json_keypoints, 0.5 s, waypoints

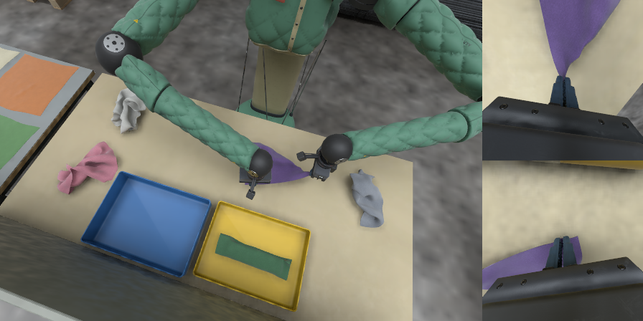R 716 74 14, 0 0 -100, 30 -95 0, 5. L 617 283 64, 0 0 -100, -100 1 0, 2. Base. Camera 988 84 847, -39 -9 -92, -31 95 4
{"right": {"points": [715.5, 74.6, 133.6, 712.0, 86.0, 13.6, 719.5, 62.1, 13.7]}, "left": {"points": [617.1, 282.5, 184.1, 605.9, 282.8, 64.1, 628.3, 282.7, 64.1]}, "base": [0.0, 0.0, 0.000]}

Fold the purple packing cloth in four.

{"right": {"points": [713.6, 77.8, 131.1, 711.1, 87.0, 11.1, 717.1, 67.9, 11.2]}, "left": {"points": [617.2, 282.7, 184.1, 607.0, 283.1, 64.1, 627.0, 282.9, 64.1]}, "base": [0.1, 0.0, 0.000]}
